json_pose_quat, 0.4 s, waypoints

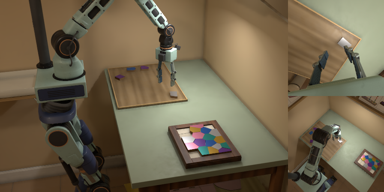R 523 130 90, 0 0 -100, 68 -73 0, 66. Base. Camera 89 -1541 907, 16 87 -47, 98 -20 -3
{"arm": {"position": [0.523, 0.130, 0.090], "rotation": [0.001, 0.931, 0.365, 0.001], "gripper": 0.066}, "base": [0.000, 0.000, 0.000]}

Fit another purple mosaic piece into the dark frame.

{"arm": {"position": [0.507, 0.271, 0.090], "rotation": [-0.001, 0.873, 0.487, 0.002]}}
